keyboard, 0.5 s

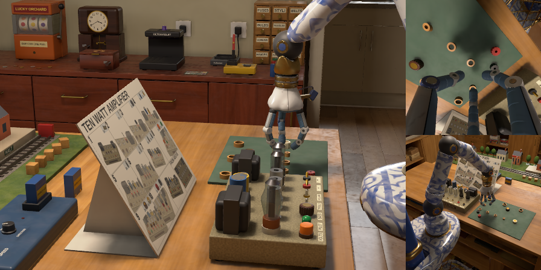R 209 500 1554, 0 100 -1, 2 -1 -100, 38, tips 0 -27 146, 24 13 146, -23 13 146. Base. Camera 594, 0 30 96, 100 0 0

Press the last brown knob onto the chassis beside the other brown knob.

> a57 f24 w100 e2
